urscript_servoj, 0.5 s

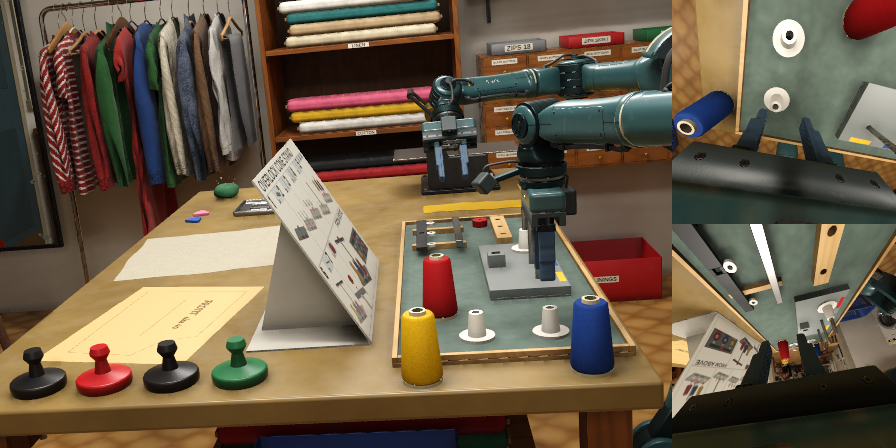R joints 82 63 -83 82 -50 78 -76, 494 -271 155, -2 70 -71, -100 -1 1, 36. L joints 97 59 -100 121 -89 85 -118, 387 229 106, 0 0 -100, 0 -100 0, 46. Torso joints 427. Base. Camera 539 1387 476, 12 -96 -24, -99 -10 -10
servoj([1.4369, 1.0963, -1.4419, 1.4304, -0.8764, 1.3608, -1.3330]) # right
rq_move(172) # right
servoj([1.6981, 1.0221, -1.7488, 2.1096, -1.5527, 1.4756, -2.0586]) # left
rq_move(148) # left
set_torso([0.427])
set_base([0.000, 0.000, 0.0000])

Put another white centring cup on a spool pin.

servoj([1.4371, 1.0963, -1.4422, 1.4308, -0.8772, 1.3604, -1.3328]) # right
servoj([1.6687, 1.0613, -1.7917, 2.1000, -1.6048, 1.4324, -2.1021]) # left
